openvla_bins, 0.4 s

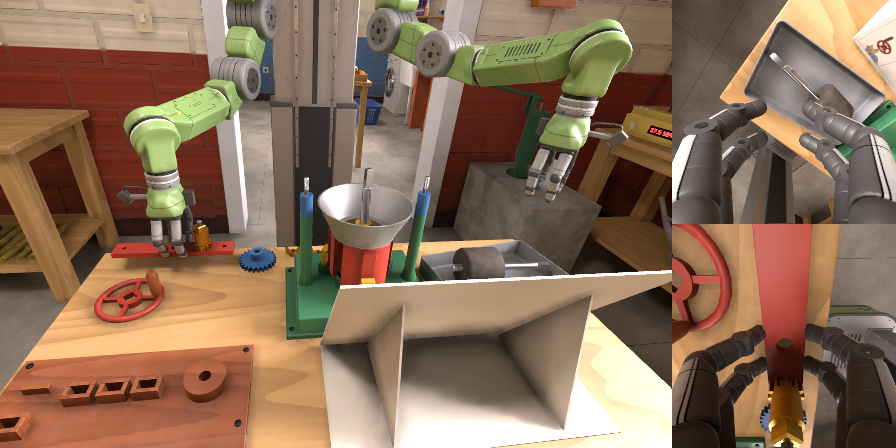R -351 49 757, -5 86 50, -15 -50 85, 33, tips 19 -24 146, 18 26 146, -18 26 146, -18 -24 146. L 426 -71 699, -5 86 50, -67 35 -66, 33, tips 19 25 147, 18 -25 147, -18 -24 147, -18 25 146. Base. Camera 490, 5 -86 -50

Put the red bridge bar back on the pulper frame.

142 75 77 128 128 128 38 128 127 128 128 128 128 128 128 128 128 128 128 128 128 128 128 128 128 68 128 128 128 128 128 128 128 128 128 128 128 128 128 128 128
